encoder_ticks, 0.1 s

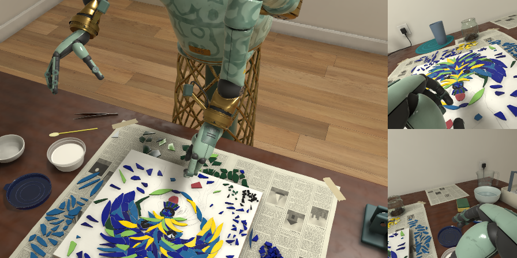R joints 157 39 11 144 21 46 11, 417 -166 206, 49 57 -66, 74 -67 -3, 81, tips 13 -10 103, 18 89 104, 3 90 105. L joints 125 -7 6 121 -1 41 38, 432 95 62, 15 -42 -90, -94 -34 0, 14, tips 14 -21 90, 15 -58 92, 6 -37 62. Torso joints 624. Camera 954 335 725, -67 -28 -69, -39 92 0
3836,2488,2170,3688,2284,2571,2168,81,13,-10,103,18,89,104,3,90,105,3472,1966,2114,3423,2041,2512,2485,14,14,-21,90,15,-58,92,6,-37,62,624

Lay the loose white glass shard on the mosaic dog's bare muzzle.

3905,2525,2091,3680,2266,2512,2130,81,13,-10,103,18,89,104,3,90,105,3496,1955,2123,3413,1958,2466,2477,14,15,-21,90,15,-58,92,6,-37,62,624
